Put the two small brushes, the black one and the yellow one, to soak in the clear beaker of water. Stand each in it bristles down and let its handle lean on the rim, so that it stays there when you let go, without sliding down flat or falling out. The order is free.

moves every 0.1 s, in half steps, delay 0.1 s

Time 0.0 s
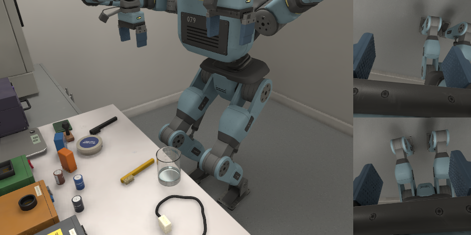C532 R459578508500600500432500573094e403546590 L533554432500600500432500573094e629501458

hold
R500504500 L500504500
R500512500e500512500 L500512500e500512500
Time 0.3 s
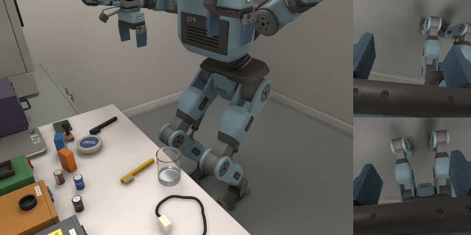C532 R459578508500600500432500573094e403546590 L533554432500600500432500573094e629501458

R500524500e500526500 L500524500e500526500
R499536498e500536500 L500536500e500536500
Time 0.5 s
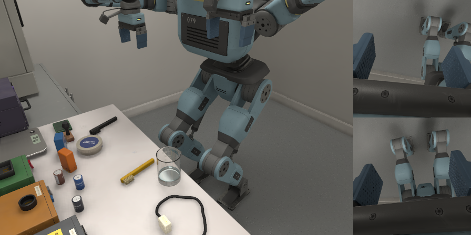C532 R459579509500600500432500573094e403547590 L533555432500600500432500573094e629502458

R499546498e500542500 L500546500e500540500
R500550500e498546501 L500552500e499544498
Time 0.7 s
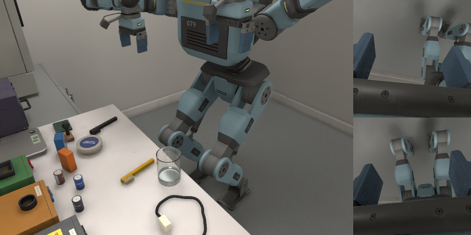C532 R459584508500600500432500573094e403551590 L533560432500600500432500573094e629505458

R500548500e498546501 L500548500e501544497
R500540500e500540500 L500538500e500540500
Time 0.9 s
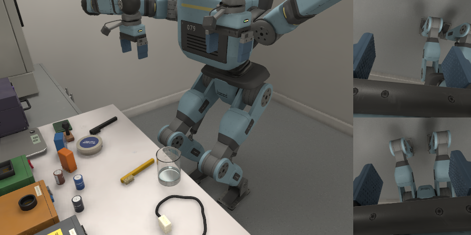C532 R459589508500600500432500573094e403557590 L533565432500600500432500573094e629510458

R500536500e500538500 L500536500e500540500
R501538502e500538500 L500538500e500540500
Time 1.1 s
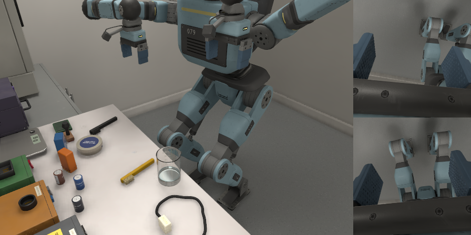C532 R459595508500600500432500573094e403561590 L533570432500600500432500573094e629515458

R500542500e500540500 L500542500e500540500
R500542500e500540500 L500542500e500540500
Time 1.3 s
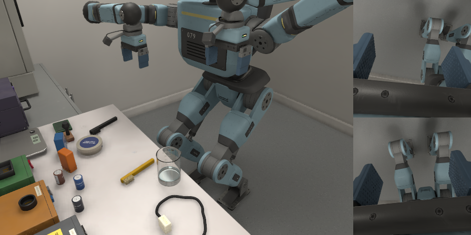C532 R459599509500600500432500573094e403565590 L533575432500600500432500573094e629519458

R500538500e500540500 L500538500e500540500
R500536500e500538500 L500536500e500540500
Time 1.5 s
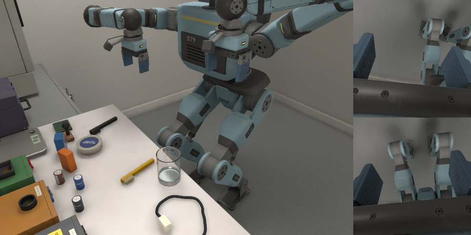C532 R459604508500600500432500573094e403570590 L533579432500600500432500573094e629524458

R500540500e500540500 L500540500e500540500
R500542500e500540500 L500542500e500540500
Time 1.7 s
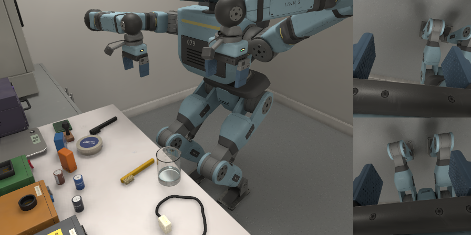C532 R459608508500600500432500573094e403574590 L533583432500600500432500573094e629528458

R500540500e500540500 L500540500e500540500
R500536500e500538500 L500538500e500538500
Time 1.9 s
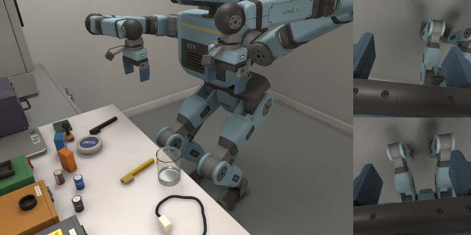C532 R459613508500600500432500573094e403579590 L533588432500600500432500573094e629533458

R500536500e500538500 L500536500e500536500
R500532500e500534500 L500532500e499536503
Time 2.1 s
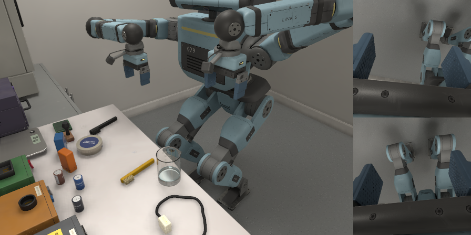C532 R459617508500600500432500573094e403583590 L533592432500600500432500573094e629537458

R500522500e502528499 L500522500e500532504
hold
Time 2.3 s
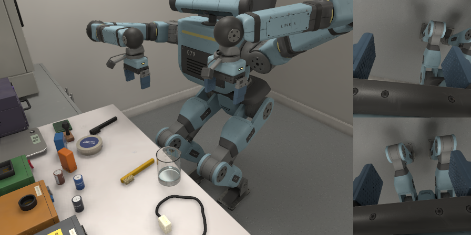C532 R459620508500600500432500573094e403587590 L533596432500600500432500573094e629541458

L500500500
hold
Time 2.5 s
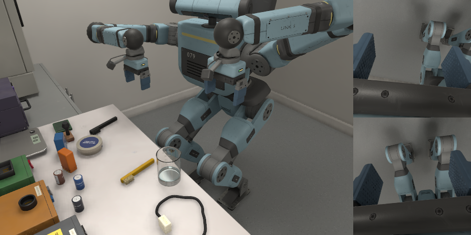C532 R459620508500600500432500573094e403589590 L533596432500600500432500573094e629543459

hold
hold
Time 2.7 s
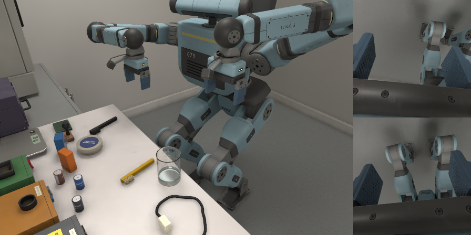C532 R459620508500600500432500573094e403589590 L533596432500600500432500573094e629543459

R499498498 L492506498497500504482
R495494496497498502486 L478508498494500506464
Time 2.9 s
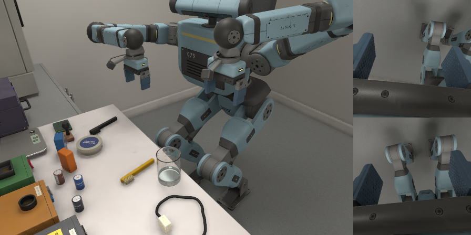C532 R459620508500600500432500573094e403589590 L533596432499600500432500573094e629543458

R484494488496498505500 L459516496488498511500
R476500481494496506480 L441522492482498517460
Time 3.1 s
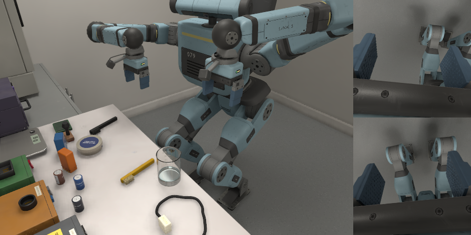C532 R458619508499600499431500573080e403588591 L530597431497600497432500573079e628543458

R470512475492494507500 L428528490479498521472
R466520473491496508486 L418532489476498523500
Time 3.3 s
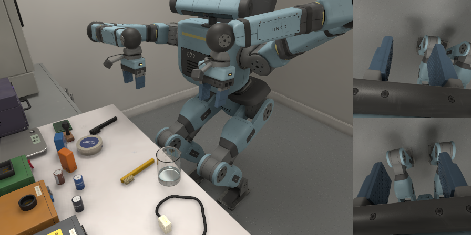C532 R456619506497600497431500572068e403588591 L525599431492599491431501573050e625542458

R466524473491496508500 L414536489474498524500
R466526473491494508487 L415538488473498526500e449496487
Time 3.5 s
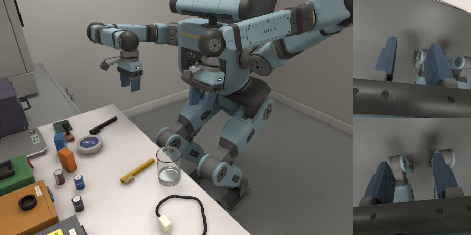C532 R451622502494600493429501571054e403589591 L513604429482596480430502572040e620540457

R469528474491494508500 L417540487473498526500e453516474
R472530474491494508500 L420542488473498526500e455538461
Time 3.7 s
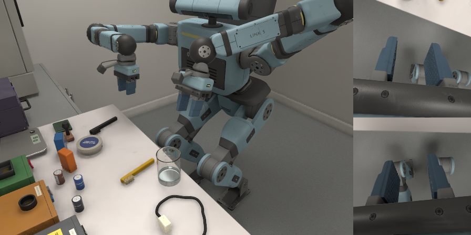C532 R448624500492599490428501569041e403590591 L506607428475593473430502571040e614539456

R470532475491494509500 L421546487476498527500e456544458
R470532475490496510500 L424548487476500527500e453550457
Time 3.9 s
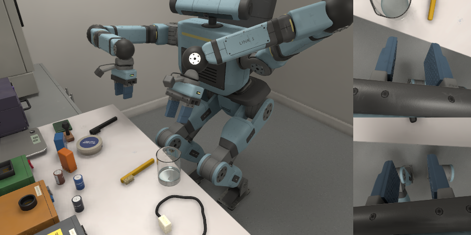C532 R445628497489598486426502568041e403592591 L498611427467587464429503570040e608543452

R474532478490496510500 L429552487474500528500e448542465
R475532480491494508500 L437558485474498528500e446536473
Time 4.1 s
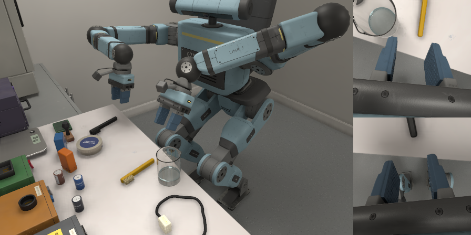C532 R441632494485597482425501566041e402593591 L487618425457578454429502570040e603548447

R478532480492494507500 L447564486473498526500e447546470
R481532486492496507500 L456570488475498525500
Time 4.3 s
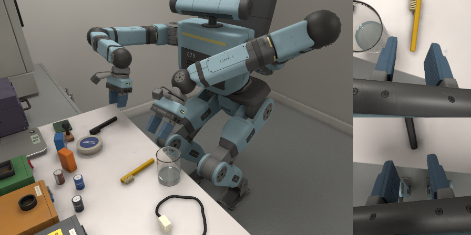C532 R439635492483596478423501564041e402595591 L481625423450569447428501569040e597552444

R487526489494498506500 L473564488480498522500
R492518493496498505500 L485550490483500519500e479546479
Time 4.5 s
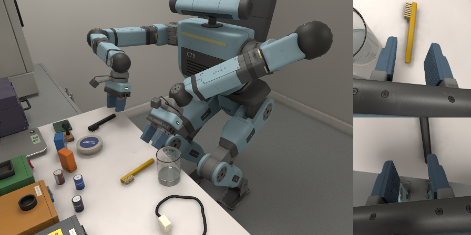C532 R437639490481595475422501563041e402597591 L476633422445559441427501569040e591558440

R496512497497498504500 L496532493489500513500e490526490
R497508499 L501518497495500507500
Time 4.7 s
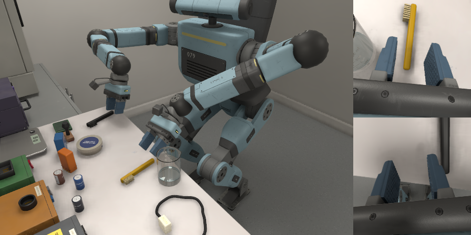C532 R436641489479594474422500563041e402598592 L475637421442552438427500569040e589563438

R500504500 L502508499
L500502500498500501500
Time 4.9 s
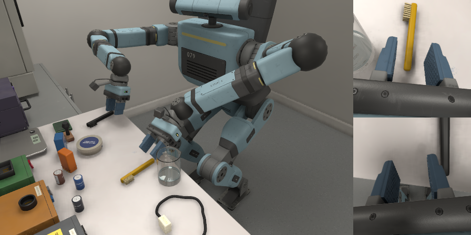C532 R436641489479594474422500562041e402598592 L475639421441551437427500569040e589565437

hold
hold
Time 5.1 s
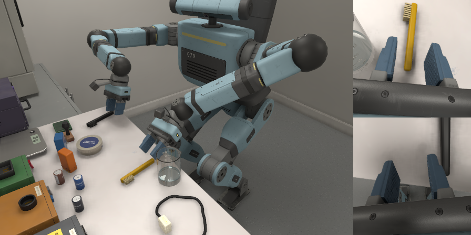C532 R436641489479594474422500562041e402598592 L475639421440550437427500569040e589566437

R495500512500500500510 L500508500
R487502526 L500514500
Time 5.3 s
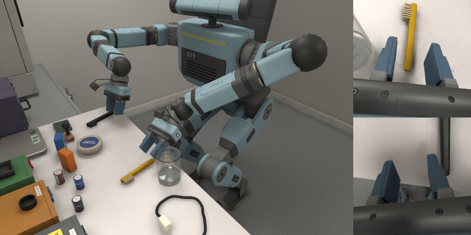C532 R436641489479594474422500562041e402598592 L475639421440550437427500569040e589566437

R477510545500502500500 L500520500
R474520556 L500524500
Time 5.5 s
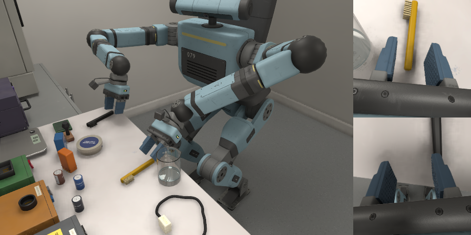C532 R434642493479594473422500562051e400599594 L475641421440550437427500569040e588566437

R479528544500502500500 L500524500
R489530525 L500520500
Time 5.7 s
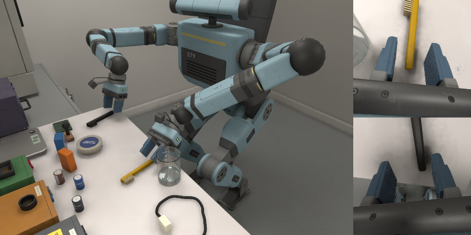C532 R431644500479594474422500563051e397600600 L475644421441550437427500569040e587568436

R496522509 L500514500
R499512503 L500506500
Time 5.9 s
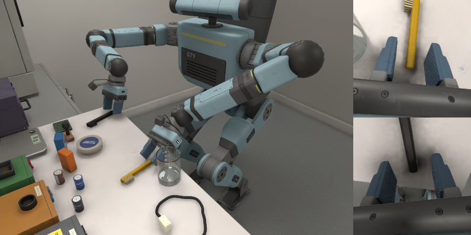C532 R430647501478594474423500563051e396601603 L475645421441550437427500569040e587569436

R498506501 L500502500
hold
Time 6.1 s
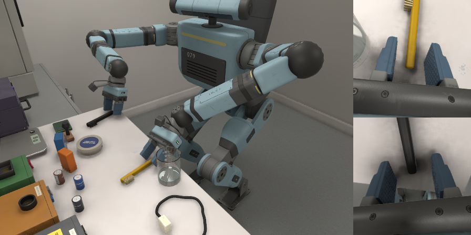C532 R430648502479594474423500563051e396602604 L475646421440550437427500569040e586570436

hold
hold
R500500500500500500460 L500500500500500500460
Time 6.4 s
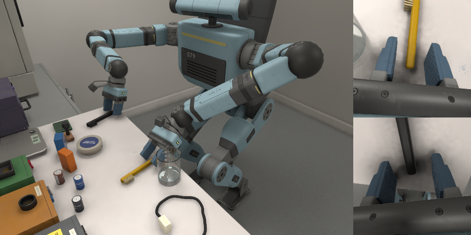C532 R430649502479594474423500563051e396602604 L475646421441550437427500569040e586570436

R500500500500500500460
R500500500500500500460
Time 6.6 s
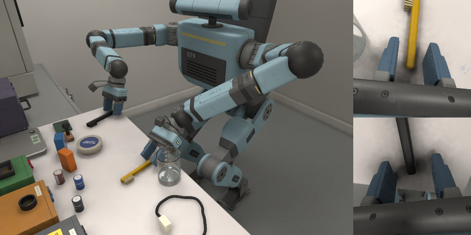C532 R430649502479594474423500563051e396602604 L475646421440550437427500569025e586570436

hold
R500500500500500500471
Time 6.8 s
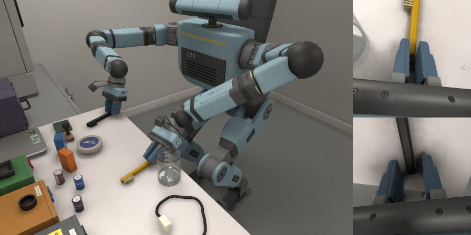C532 R430649502479594474423500563029e396602604 L475646421440550437427500569011e586570436

hold
hold
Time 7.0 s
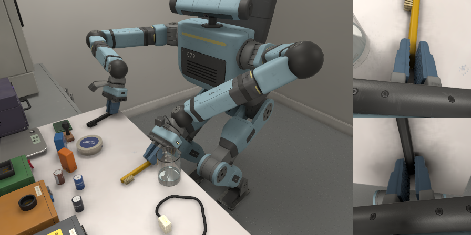C532 R430649502479594474423500563012e396602604 L475646421440550437427500569011e586570436

hold
hold
